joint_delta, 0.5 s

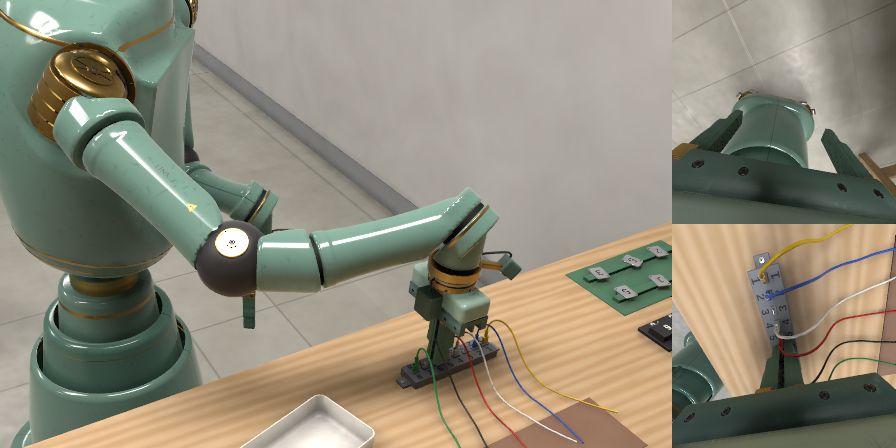R joints 70 37 -49 68 104 -126 30, 592 -339 855, -3 -2 -100, 57 -82 -1, 4. L joints 8 -3 -49 102 44 -130 95, 286 -8 669, 0 0 -100, 0 -100 0, 110. Torso joints 274. Camera 462 -1193 1555, -2 86 -51, 100 6 5

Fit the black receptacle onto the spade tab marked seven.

R500510505515507503502496 L500500499500499500500500
